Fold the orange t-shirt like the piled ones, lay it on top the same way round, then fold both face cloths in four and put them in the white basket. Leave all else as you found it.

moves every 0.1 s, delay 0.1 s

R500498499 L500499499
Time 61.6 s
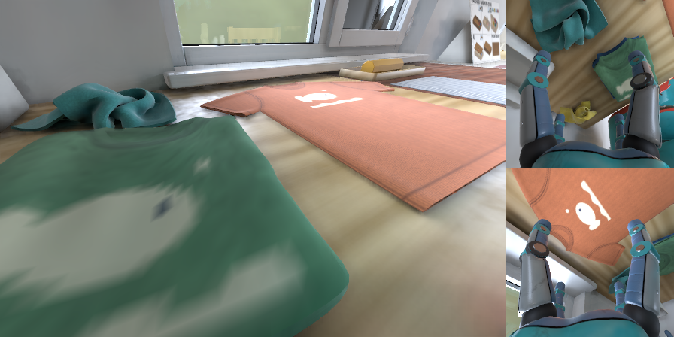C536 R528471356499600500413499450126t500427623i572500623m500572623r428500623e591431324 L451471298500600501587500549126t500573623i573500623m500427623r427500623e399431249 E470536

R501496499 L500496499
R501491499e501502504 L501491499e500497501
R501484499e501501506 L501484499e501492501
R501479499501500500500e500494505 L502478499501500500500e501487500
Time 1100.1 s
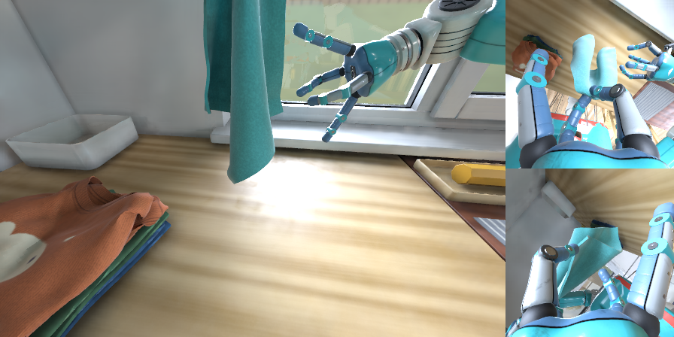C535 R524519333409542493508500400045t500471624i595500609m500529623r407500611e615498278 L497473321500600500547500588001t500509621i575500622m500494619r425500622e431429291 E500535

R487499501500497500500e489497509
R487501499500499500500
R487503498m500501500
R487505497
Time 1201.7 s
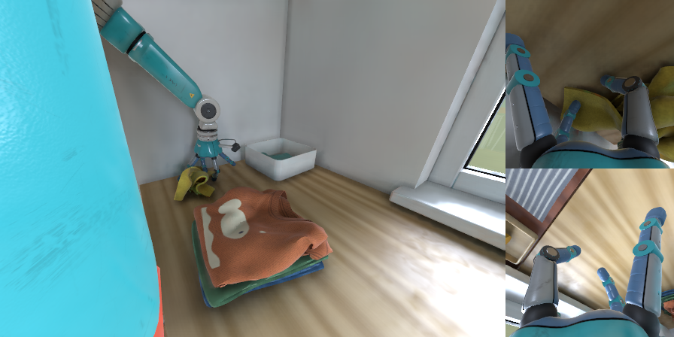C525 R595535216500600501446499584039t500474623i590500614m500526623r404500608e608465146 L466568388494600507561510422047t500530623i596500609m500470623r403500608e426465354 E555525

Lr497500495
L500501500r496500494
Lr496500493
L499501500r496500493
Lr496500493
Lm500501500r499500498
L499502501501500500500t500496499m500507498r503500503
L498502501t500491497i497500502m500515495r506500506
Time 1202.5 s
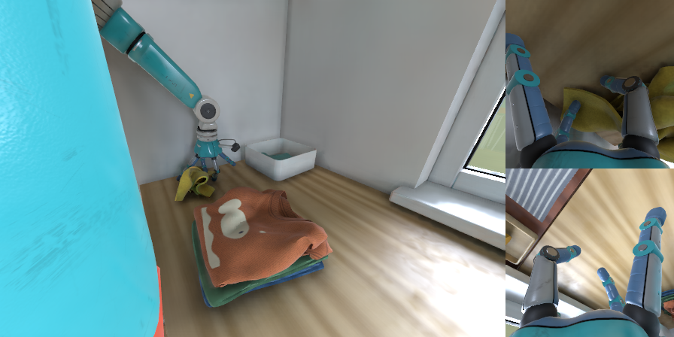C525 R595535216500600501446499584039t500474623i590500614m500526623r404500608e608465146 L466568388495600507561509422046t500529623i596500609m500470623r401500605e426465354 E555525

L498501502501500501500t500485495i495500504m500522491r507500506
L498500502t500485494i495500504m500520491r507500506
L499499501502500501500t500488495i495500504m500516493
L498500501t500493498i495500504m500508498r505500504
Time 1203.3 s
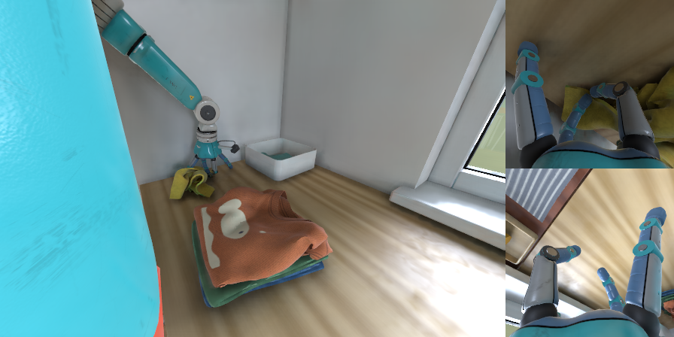C525 R595535216500600501446499584039t500474623i590500614m500526623r404500608e608465146 L465569390493599510561512422002t500510618i586500617m500495616r409500613e427465354 E555525

L499501502501501500500t500501501i501500499m500496503r502500501
L498500502502501501500t500503502i509500494m500493504r497500497
L498500502t500505502i511500492m500491504r494500495
L498501501502500501500t500503503i510500493m500493504r494500495
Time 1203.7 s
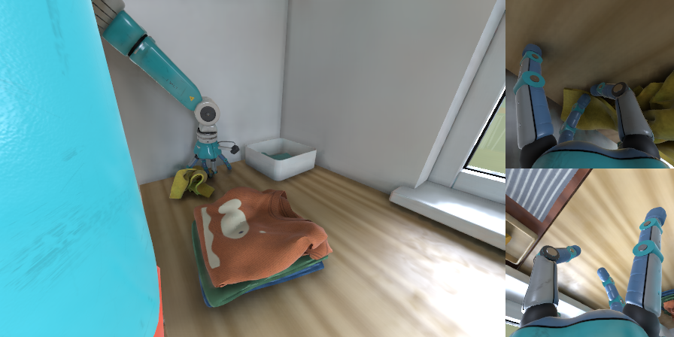C525 R595535216500600501446499584039t500474623i590500614m500526623r404500608e608465146 L464569390491599512560515422007t500511620i585500617m500491619r409500613e427465355 E555525

L498501502502500501500t500505503i507500494m500494503r495500496
L498502502502500501500t500503503m500498502r498500498
L498502502503500502500t500499500i501500499m500505498r501500501
L498502502t500494497i495500504m500514493r505500504
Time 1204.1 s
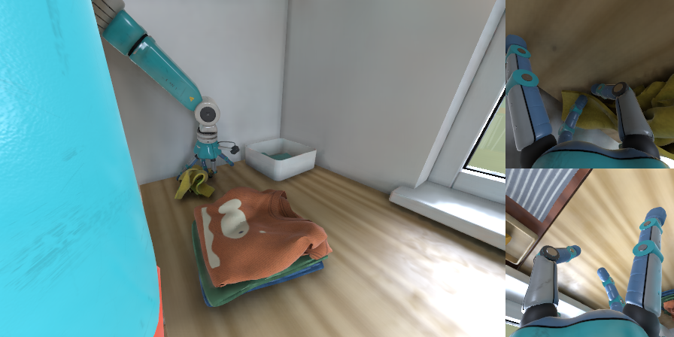C525 R595535216500600501446499584039t500474623i590500614m500526623r404500608e608465146 L464569391489598514560518422013t500512621i595500609m500486623r403500608e427465355 E555525

Lt500488493m500521487r505500504
L498501501501499501500t500487492i495500504m500521485r505500504
Lt500490494i495500504m500514490r505500504
Lt500490494i494500504r505500504
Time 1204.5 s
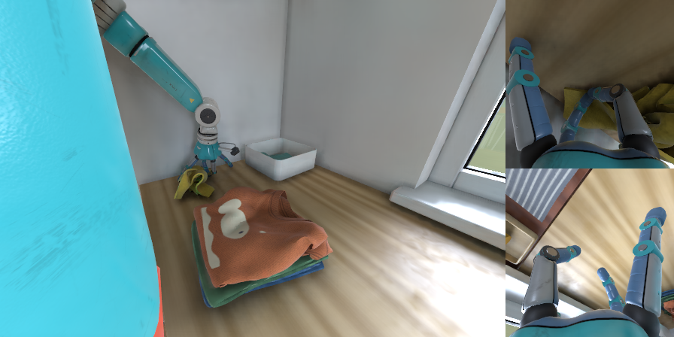C525 R595535216500600501446499584039t500474623i590500614m500526623r404500608e608465146 L464570391487598517560521423000t500506618i591500613m500499616r407500611e428466355 E555525

L499501500i494500504m500513491r505500504
Lt500488493i494500504m500514491r506500504
Lt500489494i494500503m500513492
L499501500t500490495i494500503m500512493r506500504
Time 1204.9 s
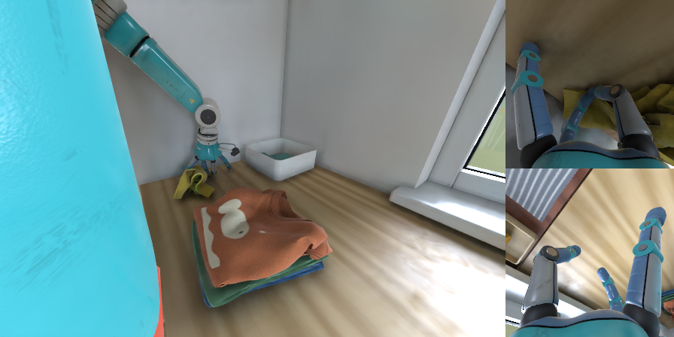C525 R595535216500600501446499584039t500474623i590500614m500526623r404500608e608465146 L464570391487598517560521423000t500506619i584500617m500498616r410500614e428466355 E555525

Lt500492496i495500503m500510495r506500504
L499502500t500491495i495500502m500511493
Lt500488492m500517488r506500503
L499502500t500487491m500518487r506500503
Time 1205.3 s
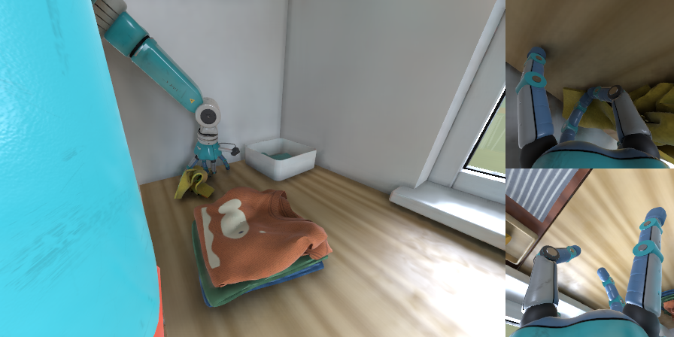C525 R595535216500600501446499584039t500474623i590500614m500526623r404500608e608465146 L464569391487598517560521423000t500505620i578500621m500497618r414500616e428466355 E555525

Lr506500503
Lr506500503
L499501500
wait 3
L499502500
hold
hold
L499498500500500499500
L499496499500500498500
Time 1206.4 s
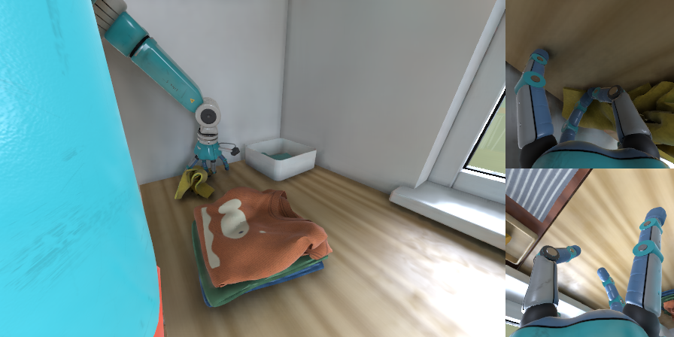C525 R595535216500600501446499584039t500474623i590500614m500526623r404500608e608465146 L463569391487598517560521423000t500505620i576500621m500498618r417500618e428466355 E555525

L499493499500501497500
L498490499500501496500r503500502
L496490498499500497500r503500502
L493493498499500498500r503500502
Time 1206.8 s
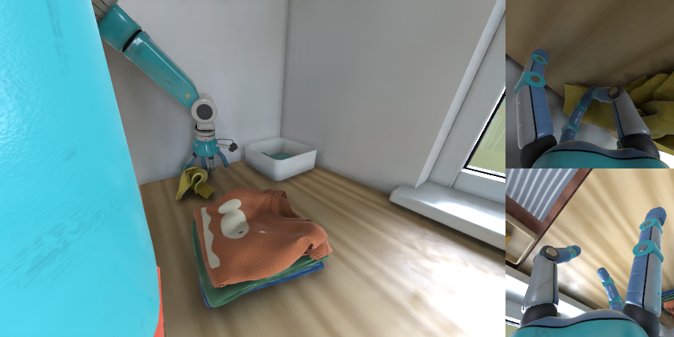C525 R595535216500600501446499584039t500474623i590500614m500526623r404500608e608465146 L463566391491598516560518422000t500506620i575500621m500498618r421500620e425464353 E555525

L493496499500500498500t500500503i521500487m500496505r483500489
L495498499r482500488
L498499499t500498502m500498504
Lt500495500m500503502
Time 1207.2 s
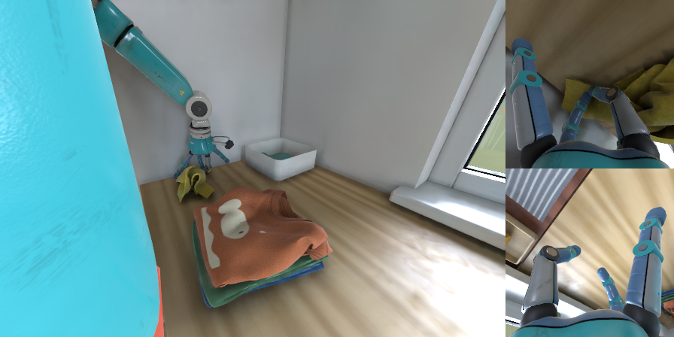C525 R595535216500600501446499584039t500474623i590500614m500526623r404500608e608465146 L461565391493598516561517422000t500507624i593500611m500495622r407500611e422462352 E555525

Lt500494500m500505503
Lt500493499m500507501
Lt500491495m500513494r498500498
Lt500483489i497500502m500528484r500500499
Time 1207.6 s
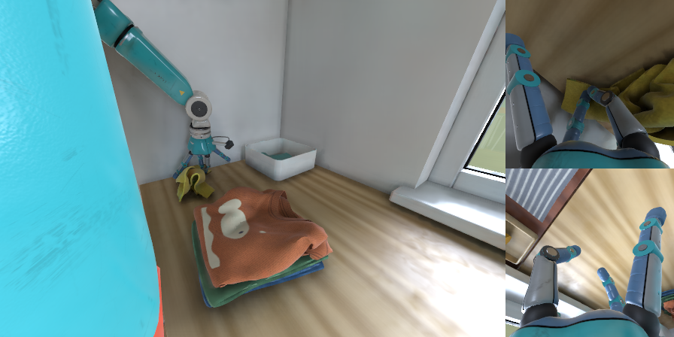C525 R595535216500600501446499584039t500474623i590500614m500526623r404500608e608465146 L461565390493598516561517422000t500504625i596500609m500495628r407500611e422462352 E555525

Lt500477483i495500505m500537474r503500502
Lt500477483i495500504m500538473r504500503
Li495500504r504500503
Li495500504r502500502
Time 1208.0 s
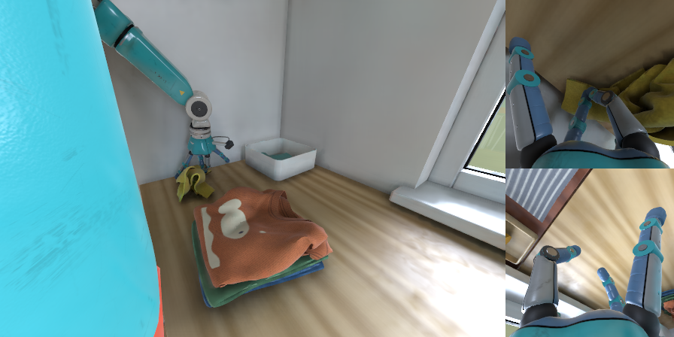C525 R595535216500600501446499584039t500474623i590500614m500526623r404500608e608465146 L461565390493598516561517422000t500503624i591500613m500496627r413500616e422462352 E555525

Li494500504m500537473
Li494500504r501500500
Li494500504
Li494500503r502500501
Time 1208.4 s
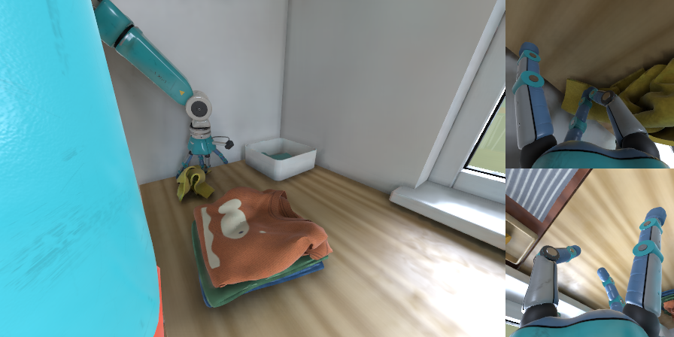C525 R595535216500600501446499584039t500474623i590500614m500526623r404500608e608465146 L461565390493598516561517422000t500503624i585500617m500497627r416500618e422462352 E555525

Lr505500503
Lr506500503
Li496500502r504500502
Li496500502r503500501
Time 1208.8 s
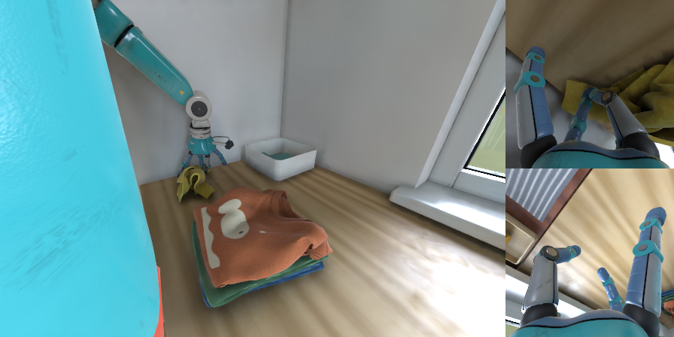C525 R595535216500600501446499584039t500474623i590500614m500526623r404500608e608465146 L461565390493598516561517422000t500503624i579500620m500497627r420500620e422462352 E555525

Lr503500501
Lr503500501
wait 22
L498498500501500501500
L496498501503500502500
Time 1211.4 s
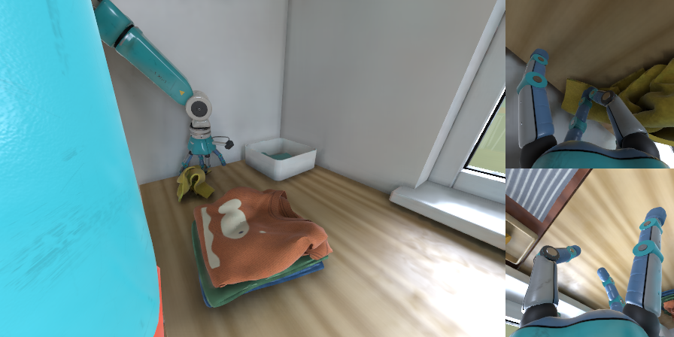C525 R595535216500600501446499584039t500474623i590500614m500526623r404500608e608465146 L461565390493598516561517422000t500503624i576500622m500497627r424500621e422462352 E555525

L495498501505500504500
L494498501505499505500
L495499501505499505500
L495500500505500505500
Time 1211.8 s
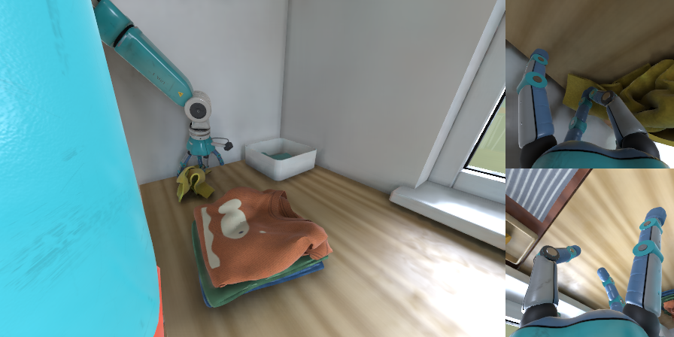C525 R595535216500600501446499584039t500474623i590500614m500526623r404500608e608465146 L459565391488597522560525424000t500503624i576500622m500497627r424500621e422462352 E555525

L495502500504500503500
L496504500
L497505500
L499504499
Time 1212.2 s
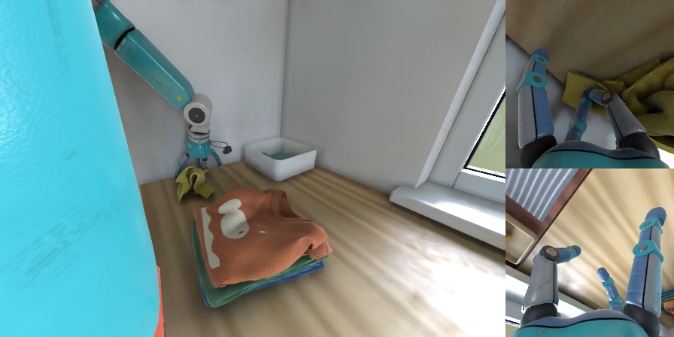C525 R595535216500600501446499584039t500474623i590500614m500526623r404500608e608465146 L457566392483595527559531426000t500503624i576500622m500497627r424500621e423463352 E555525

L499502499
hold
hold
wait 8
L502501499499502500500
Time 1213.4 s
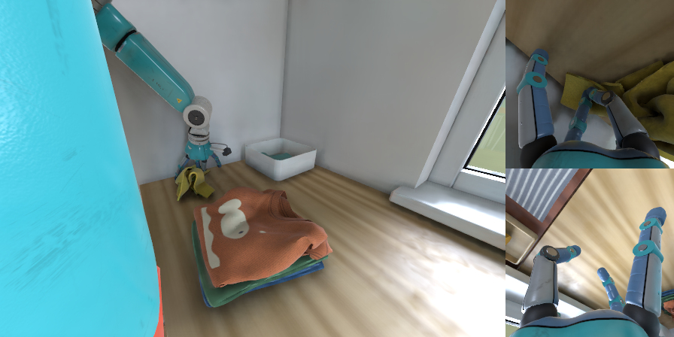C525 R595535216500600501446499584039t500474623i590500614m500526623r404500608e608465146 L457567392484595527559531426000t500503624i576500622m500497627r424500621e423463353 E555525

L506501497499506500500
L510501496500510500500
L512501495500511499500
L513500495499510499500
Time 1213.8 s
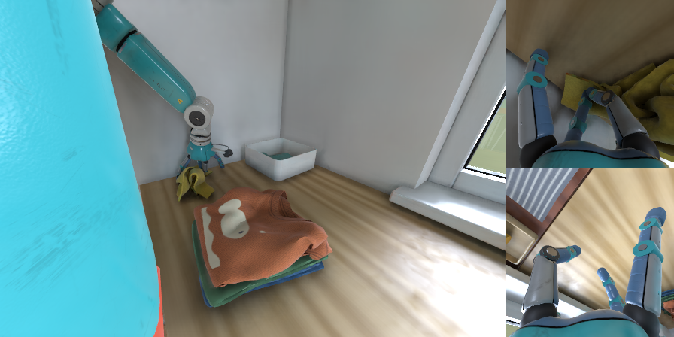C525 R595535216500600501446499584039t500474623i590500614m500526623r404500608e608465146 L459567391486595528551532420000t500503624i576500622m500496627r424500621e423463353 E555525

L512500496499510500500
L512501496500511500500
L512501496500511499500
L512500496500511499500
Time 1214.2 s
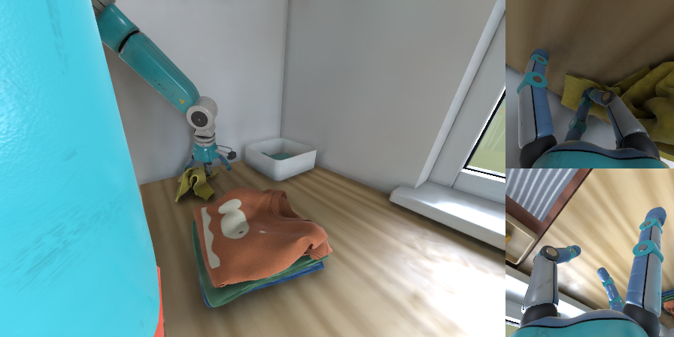C525 R595535216500600501446499584039t500474623i590500614m500526623r404500608e608465146 L464567389490595530539531413000t500503624i576500622m500496627r424500621e424464353 E555525

L512500495499510500500
L513501495499510500500
L512501496500511499500
L512500496500511499500
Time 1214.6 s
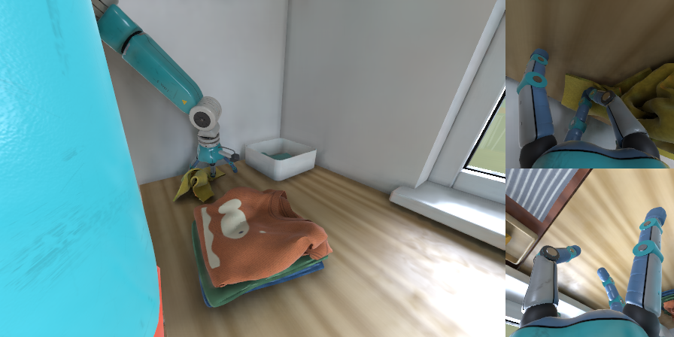C525 R595535216500600501446499584039t500474623i590500614m500526623r404500608e608465146 L469567387495595531526531409000t500503624i576500622m500496627r424500621e425464354 E555525

L512501496499510500500
L513501495499511500500
L512500495500511500500
L509500496500508499500
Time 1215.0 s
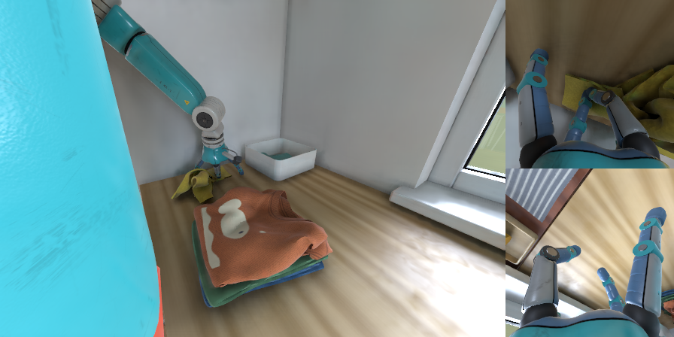C525 R595535216500600501446499584039t500474623i590500614m500526623r404500608e608465146 L474567386500595531511531406000t500503624i576500622m500496627r424500621e426465354 E555525

L505501498500504499500
hold
hold
L500500500499500500500
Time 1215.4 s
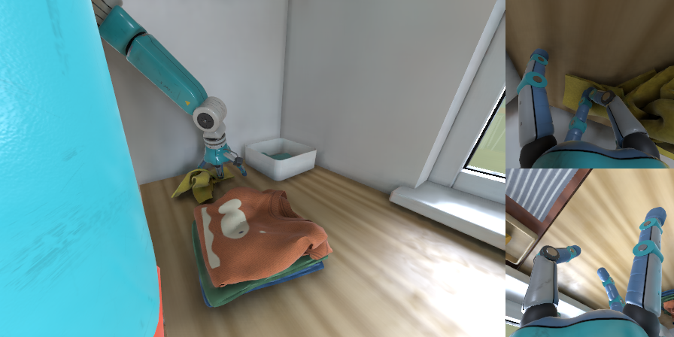C525 R595535216500600501446499584039t500474623i590500614m500526623r404500608e608465146 L476567385502595532506532405000t500503624i576500622m500496627r424500621e427465354 E555525

hold
hold
hold
L500495500499500500500t500480486i502500499m500534476r499500500
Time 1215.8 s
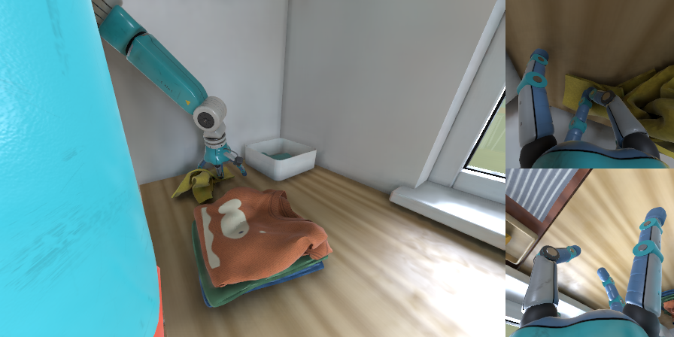C525 R595535216500600501446499584039t500474623i590500614m500526623r404500608e608465146 L476567385502595531506531405000t500503624i576500622m500497627r424500621e427465354 E555525

L501490500497499500500t500488492i510500495m500521487r491500496
L502485500495499500500t500503498i512500493m500498497r485500491
L502481501494498500500t500503499i514500491m500499496r488500493
L501482501493495500500t500510500i511500492m500489498r489500492
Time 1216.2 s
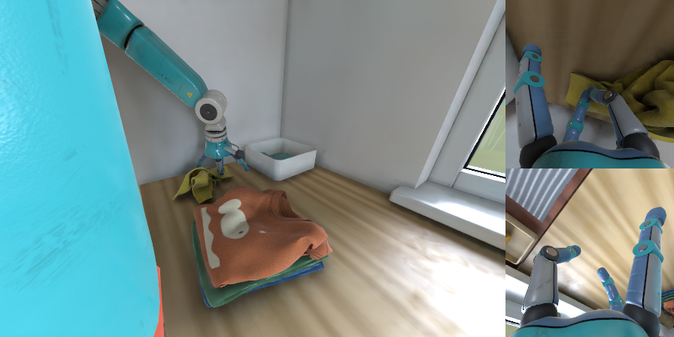C525 R595535216500600501446499584039t500474623i590500614m500526623r404500608e608465146 L477563385501597526507526404000t500505623i585500617m500495626r414500616e426463353 E555525

L502485501493491500500t500503501i509500493m500497498r492500493
L502488502494488499500t500509500m500491499
L502490503495487499500t500502500m500497499
L501491504495486499500t500508500m500491500
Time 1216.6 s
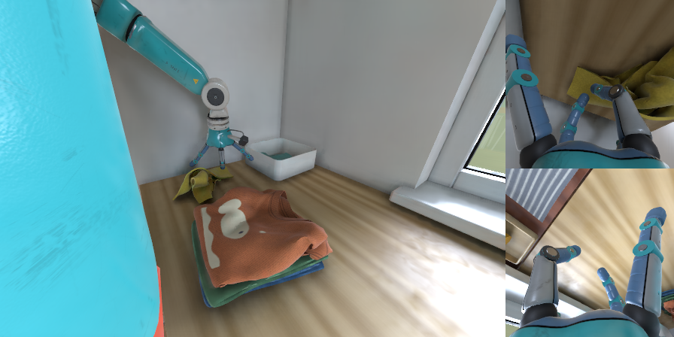C525 R595535216500600501446499584039t500474623i590500614m500526623r404500608e608465146 L478557385499599516521516404011t500512623i595500609m500488623r407500611e425461353 E555525

L502492504495486498500t500503500m500496500
L501492504496486498500t500508500m500492500
L501493504496487499500t500503500m500497500
L500495504495486499500t500507500m500493500
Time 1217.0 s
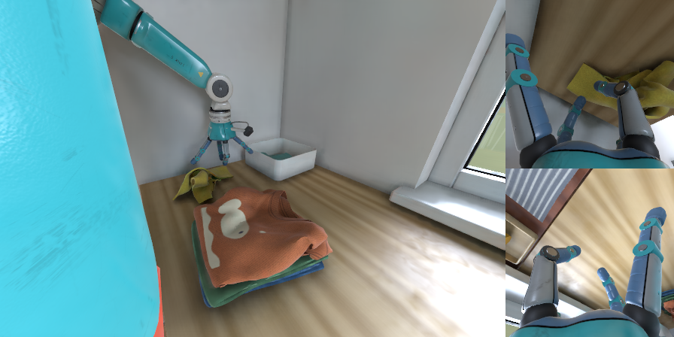C525 R595535216500600501446499584039t500474623i590500614m500526623r404500608e608465146 L478554387499600509541509409024t500519623i596500609m500482623r407500612e426461353 E555525

L500496504495486498500t500503500m500496500
L500497503496486498500t500506500m500493500
L499498502496486499500t500503500m500496500
L498499502498486500500t500504500m500496500
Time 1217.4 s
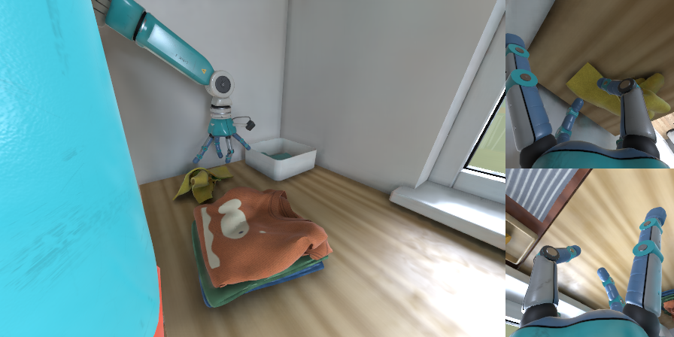C525 R595535216500600501446499584039t500474623i590500614m500526623r404500608e608465146 L479553388500600502559501420036t500525623i596500609m500476623r407500612e427461354 E555525

L498499502500486500500t500503500m500497500
L498499501500485500500
L498499501500485500500m500498500
L498500502500486500500t500501500
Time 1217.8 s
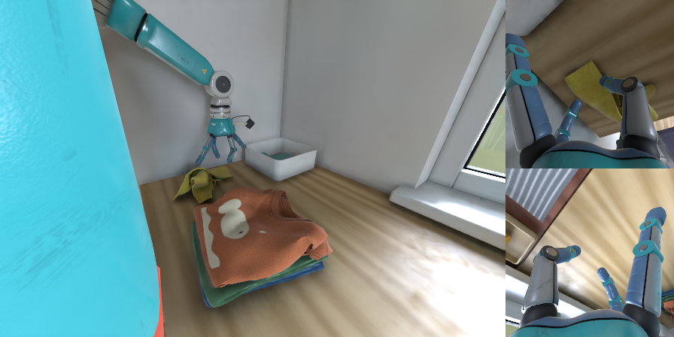C525 R595535216500600501446499584039t500474623i590500614m500526623r404500608e608465146 L478553389500600500576500434043t500528623i596500609m500472623r407500612e427462354 E555525

L498501502500486500500t500501500m500499500
L498502502501485500500m500499500
L498502502501485500500t500501500m500499500
L498503502500486500500m500499500
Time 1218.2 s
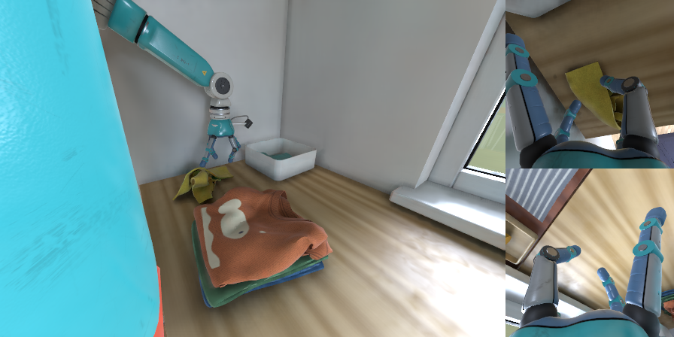C525 R595535216500600501446499584039t500474623i590500614m500526623r404500608e608465146 L477554390500600500588500453045t500529623i596500609m500471623r407500612e428462354 E555525

L498504502500486500500t500501500m500499500
L498504501500487500500m500499500
L498503501500489500500e503500501
L498502501500492500500
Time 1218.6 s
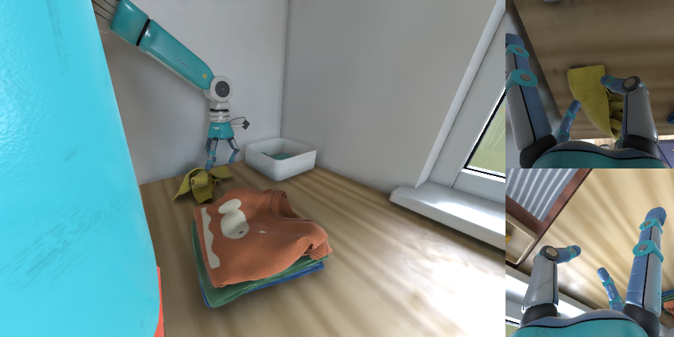C525 R595535216500600501446499584039t500474623i590500614m500526623r404500608e608465146 L477556391500600500596500471047t500530623i596500609m500470623r407500612e428463354 E555525

L499501501501494500500
hold
L500499500500499500500
L500499500
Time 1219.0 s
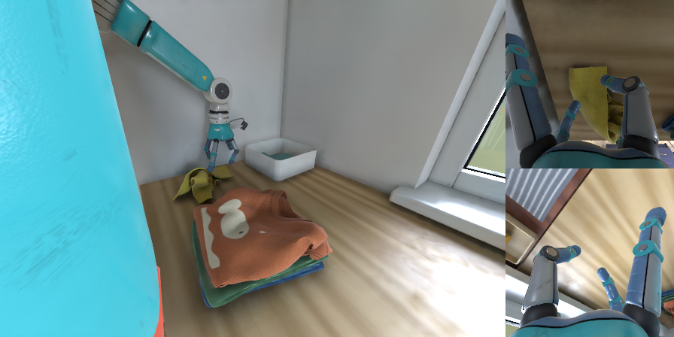C525 R595535216500600501446499584039t500474623i590500614m500526623r404500608e608465146 L476557392500600500598500479047t500530623i596500609m500470623r407500612e429463355 E555525

hold
hold
L499501499
L499503499
L499506499500499501500
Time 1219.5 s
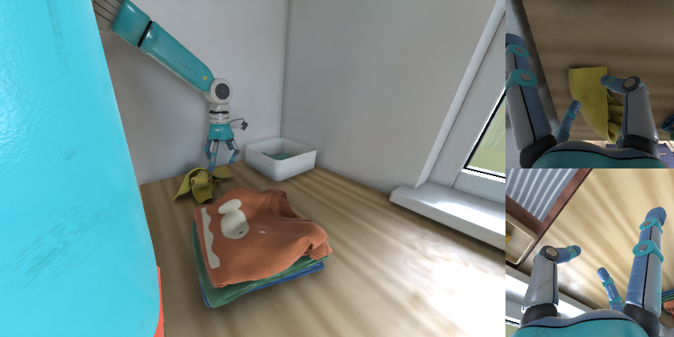C525 R595535216500600501446499584039t500474623i590500614m500526623r404500608e608465146 L476558392500600500598500479047t500530623i596500609m500470623r407500612e429463355 E555525

L498508498
L498510498501499502500
L498512498501498502500
L499511498
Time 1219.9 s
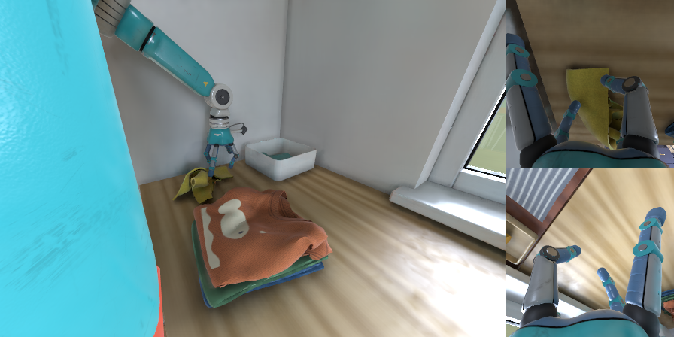C525 R595535216500600501446499584039t500474623i590500614m500526623r404500608e608465146 L476561391498600501598502480047t500530623i596500609m500470623r407500612e431465355 E555525

L498509499500499501500
L499506499500499502500
L499505499
hold
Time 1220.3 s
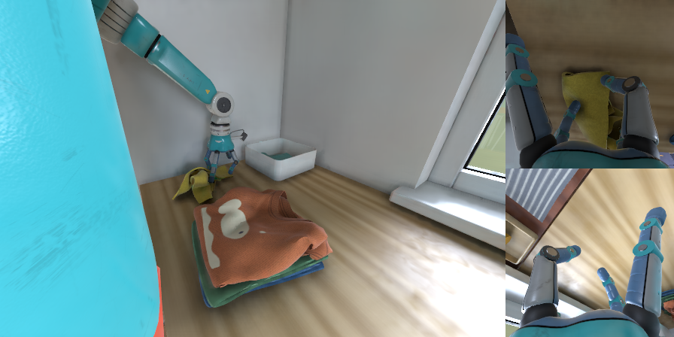C525 R595535216500600501446499584039t500474623i590500614m500526623r404500608e608465146 L476566391495600501598505482047t500530623i596500609m500470623r407500612e433467356 E555525

hold
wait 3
L500499499
L500500499
L500501500
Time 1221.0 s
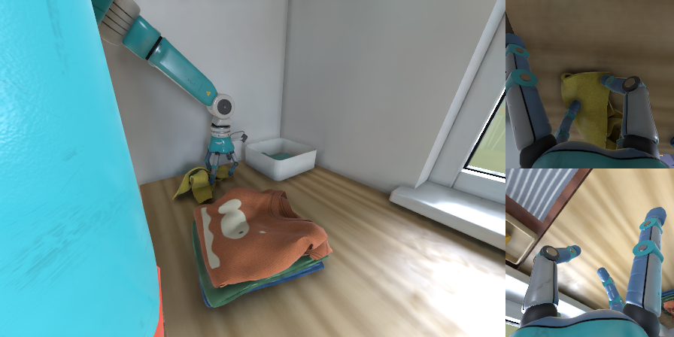C525 R595535216500600501446499584039t500474623i590500614m500526623r404500608e608465146 L476567390495600501598505482047t500530623i596500609m500470623r407500612e433468356 E555525

L499502500m500501500
hold
L499501500
hold
hold
